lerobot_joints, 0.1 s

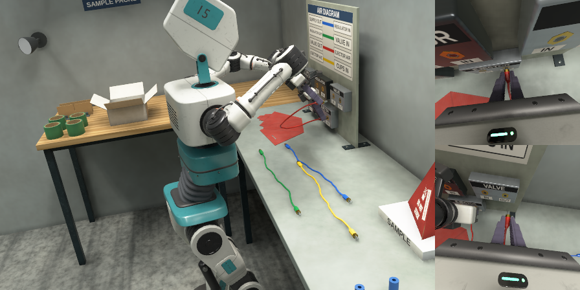R joints 123 -1 -107 86 -96 79 -83, 555 41 222, 64 -11 -76, -17 -98 0, 13. L joints 105 32 -113 80 88 -57 -139, 653 184 84, 43 -7 -90, -16 -99 0, 13. Torso joints 366. Base. Camera -302 -1452 795, 24 89 -39, 94 -31 -12
{"right_j1.pos": 122.9, "right_j2.pos": -1.2, "right_j3.pos": -107.2, "right_j4.pos": 85.7, "right_j5.pos": -96.0, "right_j6.pos": 78.8, "right_j7.pos": -83.3, "right_grip.pos": 10, "left_j1.pos": 104.7, "left_j2.pos": 32.3, "left_j3.pos": -112.7, "left_j4.pos": 79.9, "left_j5.pos": 88.1, "left_j6.pos": -57.2, "left_j7.pos": -139.3, "left_grip.pos": 10, "t1.pos": 366.4, "forward.pos": 0.0, "left.pos": 0.0, "turn_left.pos": 0.0}

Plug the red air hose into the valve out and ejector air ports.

{"right_j1.pos": 122.7, "right_j2.pos": -1.2, "right_j3.pos": -107.3, "right_j4.pos": 85.4, "right_j5.pos": -96.0, "right_j6.pos": 78.7, "right_j7.pos": -83.6, "right_grip.pos": 0, "left_j1.pos": 104.1, "left_j2.pos": 31.5, "left_j3.pos": -112.5, "left_j4.pos": 78.2, "left_j5.pos": 87.7, "left_j6.pos": -56.2, "left_j7.pos": -139.8, "left_grip.pos": 0, "t1.pos": 366.3, "forward.pos": 0.1, "left.pos": 0.0, "turn_left.pos": 0.0}
